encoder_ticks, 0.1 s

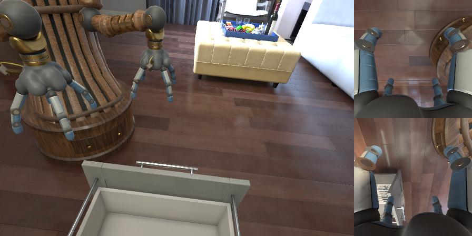R joints -97 -25 68 119 24 -107 -51, 468 -168 324, 0 0 -100, 0 100 0, 195, tips 0 -110 179, 109 0 179, 0 109 179, -109 0 179. L joints 57 -18 -47 119 -14 -106 75, 442 227 294, 0 0 -100, 0 -100 0, 195, tips 0 110 179, 110 0 179, 0 -110 179, -110 0 179. Torso joints 143. Camera 1065 -205 727, -57 54 -62, 64 77 7
944,1769,2822,3397,2319,828,1462,195,0,-110,179,109,0,179,0,109,179,-109,0,179,2697,1843,1509,3403,1891,840,2901,195,0,110,179,110,0,179,0,-110,179,-110,0,179,143

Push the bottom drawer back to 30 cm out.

943,1769,2826,3405,2321,818,1463,195,0,-110,179,109,0,179,0,109,179,-109,0,179,2695,1845,1508,3410,1892,831,2902,195,0,110,179,110,0,179,0,-110,179,-110,0,179,118
